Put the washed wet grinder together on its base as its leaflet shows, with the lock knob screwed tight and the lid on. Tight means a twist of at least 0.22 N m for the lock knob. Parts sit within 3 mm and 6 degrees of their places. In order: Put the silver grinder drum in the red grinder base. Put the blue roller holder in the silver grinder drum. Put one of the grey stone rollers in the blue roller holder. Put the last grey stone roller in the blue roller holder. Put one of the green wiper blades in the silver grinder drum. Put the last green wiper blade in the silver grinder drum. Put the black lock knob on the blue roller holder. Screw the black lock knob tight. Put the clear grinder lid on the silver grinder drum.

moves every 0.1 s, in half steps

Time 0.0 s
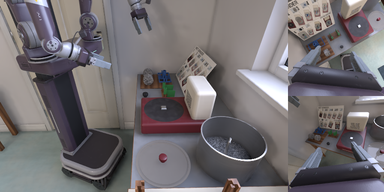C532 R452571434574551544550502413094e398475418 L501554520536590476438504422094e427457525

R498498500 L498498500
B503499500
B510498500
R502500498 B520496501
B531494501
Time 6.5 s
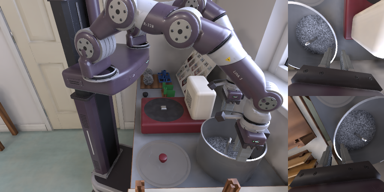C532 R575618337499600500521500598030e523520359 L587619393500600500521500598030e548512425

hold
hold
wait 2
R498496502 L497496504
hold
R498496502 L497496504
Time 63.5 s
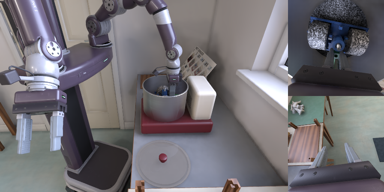C532 R440573308507571430401499490056e416474380 L533620435501600500500500600017e500502452

L498498502500500500513
hold
hold
hold
L500492500
L498452502
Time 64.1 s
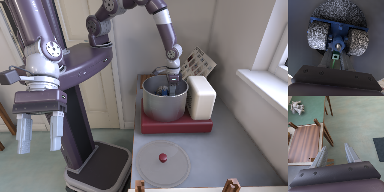C532 R440573308507571430401499490056e416474380 L533619435501600500500500600030e500501452

L497408504
L497392518
L496400536500500502503
L494434568
L494468599502500502503
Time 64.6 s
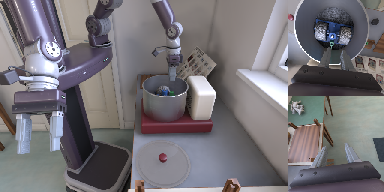C532 R440573308507571430401499490056e416474379 L532596442501600500500500600033e492484461

L496490613
L493496617
L491502616
L491512614502500500504
L495536605
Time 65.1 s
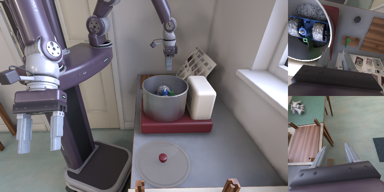C532 R440573308507571430401499490056e416474379 L531596472501600499501501600040e492480477

L497560593
Re500500500 L500582567e552552538
L500600547
L501608531502498498500
L500606522
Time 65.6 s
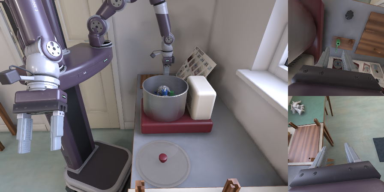C532 R440573308507571430401499489056e416474379 L531616488500600499500501600040e505496487

L499588516
L498566510
L499542504
L500526502
hold
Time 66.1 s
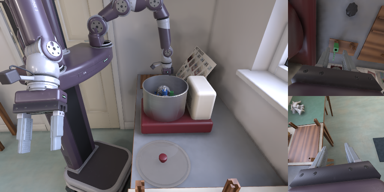C532 R440573308507571430401499490056e416474380 L532635491500600500500500600040e511510489

L498502500
hold
hold
L500522502501500506500
L502542502500502510500
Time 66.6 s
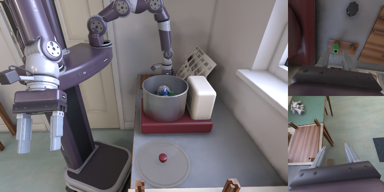C532 R440573308507571430401499490056e416474379 L532637491499600500500500600040e512513489

L502546500
L500534500
L498518500
hold
hold
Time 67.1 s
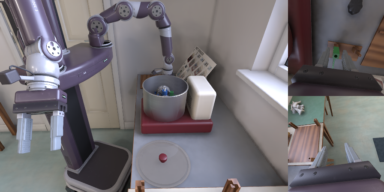C532 R440573308507571430401499490056e416474380 L532645491496600500501500600040e514521489

L500498502500500500460
hold
L498498500
hold
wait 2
L498478500
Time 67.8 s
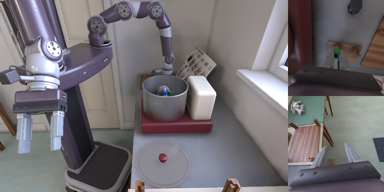C532 R440573308507571430401499490056e416474380 L532645491496600500501500600017e514521489

L498456500
L498430500500502500500
L498414502500510500500
L498402502500540500500
L498398500500570502500
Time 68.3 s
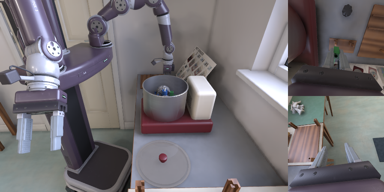C532 R440573308507571430401499490056e416474379 L532627491497600501514500599017e509503489

L498396500502584502500
L498398500502588500500
L498398500500590500500
L496398499500590502500
L495406493500588502500
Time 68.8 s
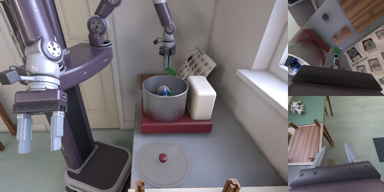C532 R440573308506571430401499490056e416474379 L532599491499600502581500558017e495483487

L493416482500588500500
L487438461500590500500
L480458440500590502500
L476480420500590502500
L472492408498590502500
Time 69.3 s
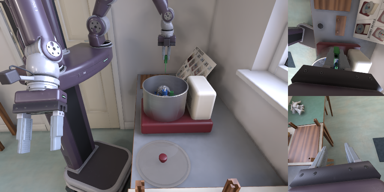C532 R440573308507571430401499490056e416474379 L529585478500600503598500480017e485473480

L469498403498590502500
L469500403498588502500
L469500401498590502500
L469500401498590502500
L469500403498588502500
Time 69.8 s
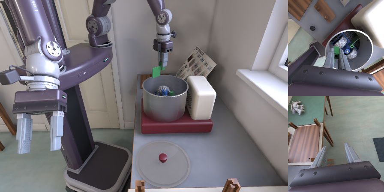C532 R440573308507571430401499490056e416474379 L521585452501600502551501414017e480472467

L468506407497586504500
L475530424496570501500
L483558446496548501500
L491578472498526502500
L497580491
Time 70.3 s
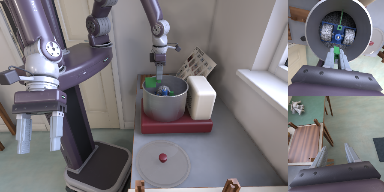C532 R440573308507571430401499490056e416474379 L516596435499600501500501400017e484480455

L500558500
L500534502
L497520504
L498516502
L500510502
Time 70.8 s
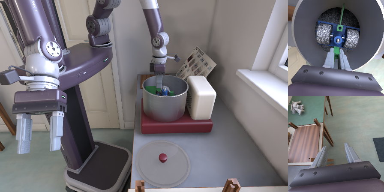C532 R440573308507571430401499490056e416474380 L516606435499600500499500400017e488486452

hold
hold
L498498502
hold
L494502501
L492508501498498498500
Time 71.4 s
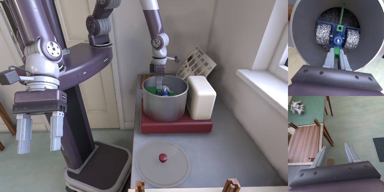C532 R440573308507571430401499490056e416474379 L515607435499600500499500400017e489487452

L492516501
L494520501
L498522502
L500522502
L500524502
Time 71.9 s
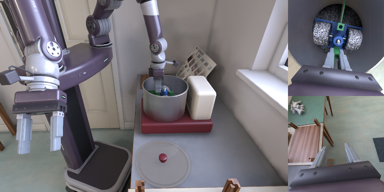C532 R440573308507571430401499490056e416474379 L515613435500600500500500400017e491491450

L498526502
L498522502
L500516500
L500514500
L498512502
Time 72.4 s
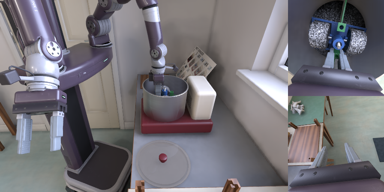C532 R440573308507571430401499490056e416474379 L515619435500600500500500400017e493495448

L498508502
hold
L500498502
hold
hold
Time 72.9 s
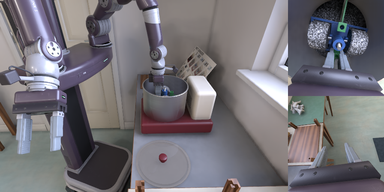C532 R440573308507571430401499490056e416474379 L514620435500600500500500400017e494496448

hold
L500500502500500500513
hold
hold
L498498502
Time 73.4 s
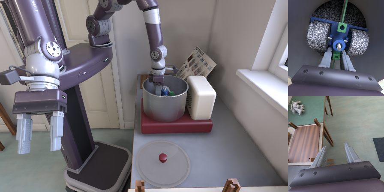C532 R440573308507571430401499490056e416474379 L515620435500600500500500400030e494496448

L498474502
L498430502
L497402504500482500500
L495398505500448502500
L492418519500420502503
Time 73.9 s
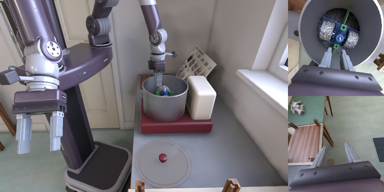C532 R440573308507571430401499490056e416474379 L514600435501600499525499403030e486483453

L491450541500406502500
Re500500500 L487478561500402502504e494470535
L482492574500400502500
L482500578500402502504
L482502578500402502500
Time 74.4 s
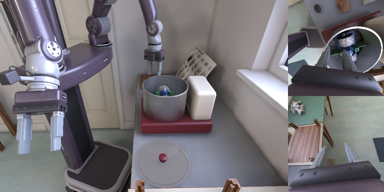C532 R440573308507571430401499490056e416474379 L511595452501600499592499460041e482475464

L480500578500400502504
L479502580502400502500
L482502578502402500504
L482502578502402500500
L480508578500406502503
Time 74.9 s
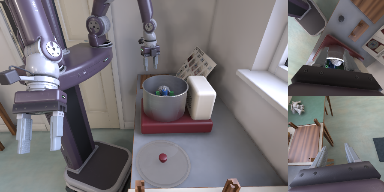C532 R440573308507571430401499490056e416474379 L506596472501600499588500548052e482473476

L480516576500412502500
L481536572502426500500
L479560569502442500500
L480580564502462500500
L482592552500482500500
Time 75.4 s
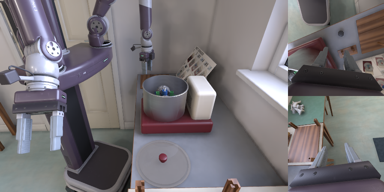C532 R440573308507571430401499489056e416474379 L501611490500600500550500586052e491481488

L482598543500496500503
L483598540
L486600534
L489602525
L492592513
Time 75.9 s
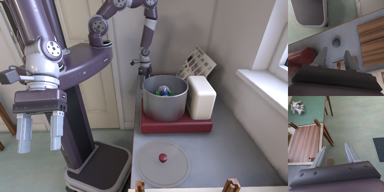C532 R440573308507571430401499489056e416474379 L498635498500600499550501587055e505508500

L495570505
L498546502
L498528500
L498516500
L498506500
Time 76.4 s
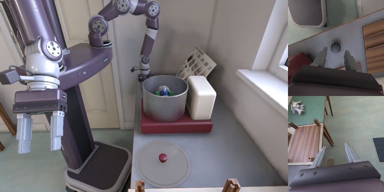C532 R440573308507571430401499490056e416474379 L497648499500600500550500587055e508521501

hold
hold
hold
L500512500
L502528498
L502534498500500498500
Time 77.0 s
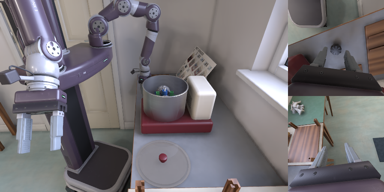C532 R440573308507571430401499490056e416474379 L498652498500600500550500587055e509524501

L500534500
L498530500
L498522500
L498510500
hold
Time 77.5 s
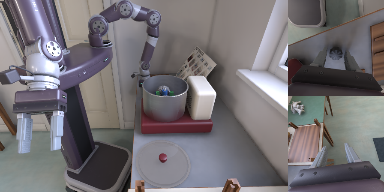C532 R440573308507571430401499490056e416474379 L498658498501600500550500587055e510531501

hold
L500498500500500500460
L500498500500500500460
L498498500500500500462
hold
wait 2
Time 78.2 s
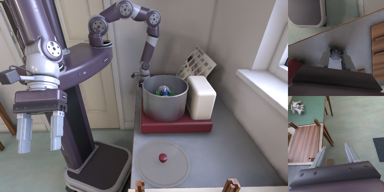C532 R440573308507571430401499490056e416474379 L498658498501600500550500587037e510531501

L500472500
L498444500
L496418499
L498402498
L502394490
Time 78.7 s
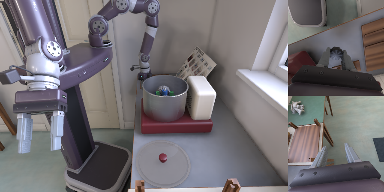C532 R440573308506571430401499490056e416474379 L498642498501600500550499587037e507515500

L504394480
L507396471
L510400465
Re500500502 L513400464e451402459
L513398464e440408461
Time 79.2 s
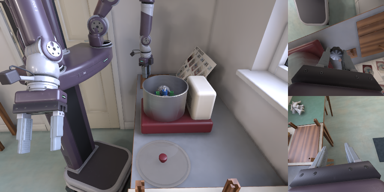C532 R440573308506571430401499490056e416474379 L501614491501600500550499587037e495487490

L513400462498496502500
L514404458500486502500
L520422447500462500500
L523442439498438500500
L524468435496418501500
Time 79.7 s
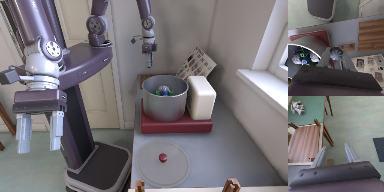C532 R440573308507571430401499490056e416474379 L505594480501600501532498595037e479470480

L526486434496406501500
L526496436496402501500
L526498436496400499500
L526498438496400499500
L524498437496400499500
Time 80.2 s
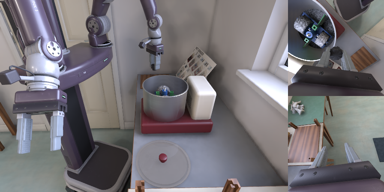C532 R440573308507571430401499490056e416474379 L513591461500600501441499580037e480472471

L524498437498402500500
L526498438498402500500
L526498438496400499500
L524498437496400499500
L524498437498400500500
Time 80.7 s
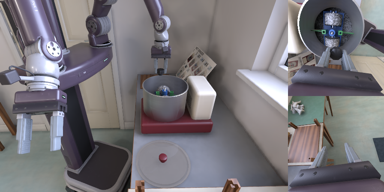C532 R440573308507571430401499490056e416474379 L519591445500600500400500501037e483476462

L523500441498402500500
L518516457498406498500
L511534474498416498500
L504534489498448500500
L500526500498480500500
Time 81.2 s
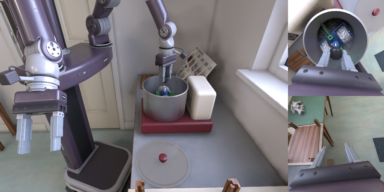C532 R440573308507571430401499490056e416474379 L524596434500600501427500432037e488482455

L500520502
L498516502
L498510502
hold
hold
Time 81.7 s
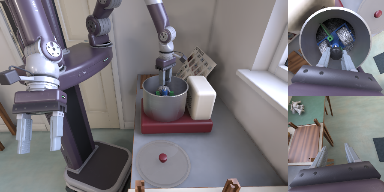C532 R440573308507571430401499490056e416474379 L524600434500600500428500430037e489485454

hold
L497504506
L497510508
L497514506
L500514502
L500514502
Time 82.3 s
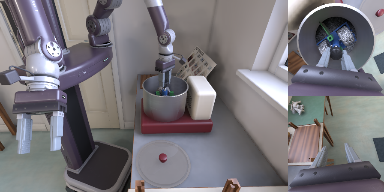C532 R440573308507571430401499490056e416474379 L523603435500600500428500431037e491486454

L500514502
L498516502
L497516504
L497508504
L497502504
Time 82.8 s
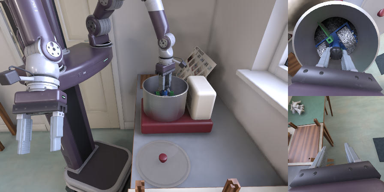C532 R440573308507571430401499490056e416474379 L524607435501600500428500431037e492489453

hold
hold
L497500504502544500500
L497500504502590498500
L497500504502608498500
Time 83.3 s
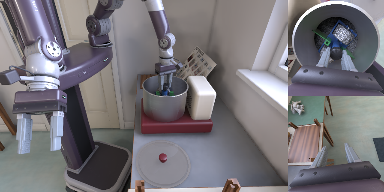C532 R440573308507571430401499490056e416474379 L524607435500600499406500466037e492489453

L495500503502610498500
L495500503502612498500
L495500503503610496500
L495500503503610496500
L493500503502610498500
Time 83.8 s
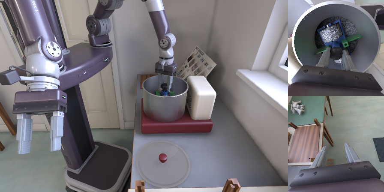C532 R440573308507571430401499490056e416474379 L524607435501600500422500563037e492489453

L493498503502610498500
L493498505502610500500
L493498505502610500500
L493498505502612500500
L493498505502612500500
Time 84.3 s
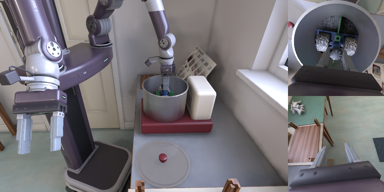C532 R440573308507571430401499490056e416474380 L524607435501600499513501599037e492489453

L493498507502610500500
L493498507504610499500
L493498507504612499500
L493498507504610499500
L492498509504610499500
